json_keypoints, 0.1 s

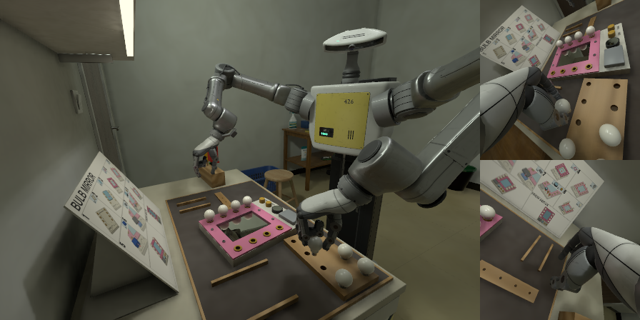R 592 -302 121, 0 0 -100, 97 -24 0, 25, tips 14 22 134, 16 79 135, 7 47 80, -11 43 71. L 611 217 91, 0 0 -100, -52 86 0, 15, tips 15 -28 134, 17 -72 135, 7 -47 72, -11 -44 63. Base. Camera 1000 444 426, -59 -75 -29, -78 63 -5
{"right": {"points": [591.3, -301.3, 240.8, 569.7, -296.1, 120.8, 613.6, -306.9, 120.9], "thumb": [13.8, 21.7, 133.9], "index": [16.2, 79.4, 135.2], "middle": [7.0, 46.8, 79.8], "ring": [-10.7, 43.5, 71.1]}, "left": {"points": [610.7, 217.0, 210.9, 601.7, 231.6, 90.9, 619.6, 201.9, 91.0], "thumb": [14.9, -28.3, 134.0], "index": [16.6, -71.7, 135.0], "middle": [7.0, -46.8, 71.5], "ring": [-10.7, -44.1, 63.4]}, "base": [0.0, 0.0, 0.000]}

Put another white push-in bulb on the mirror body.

{"right": {"points": [591.7, -301.9, 240.3, 570.0, -296.5, 120.3, 614.0, -307.4, 120.4], "thumb": [13.8, 21.1, 134.1], "index": [16.1, 79.4, 135.2], "middle": [7.0, 46.8, 79.4], "ring": [-10.7, 43.4, 70.9]}, "left": {"points": [639.9, 174.2, 212.8, 634.6, 182.7, 92.8, 645.0, 165.6, 92.8], "thumb": [15.9, -45.8, 129.0], "index": [18.8, -54.2, 130.1], "middle": [6.9, -47.3, 68.6], "ring": [-10.7, -44.6, 61.4]}}
